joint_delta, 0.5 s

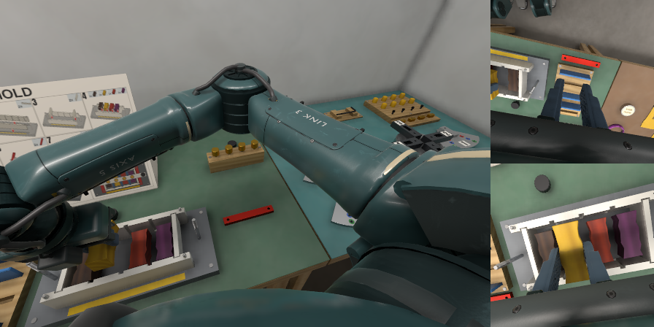R joints 90 -2 -91 100 -106 98 -64, 381 79 108, 30 -9 -95, -26 -96 0, 32. L joints 146 73 -122 124 -66 99 34, 327 309 243, 1 0 -100, 27 96 0, 24. Torso joints 394. Base. Camera 99 -44 466, 61 -39 -69, -53 -85 0

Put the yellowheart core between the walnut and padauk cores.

R456497447491452455511468 B500500500
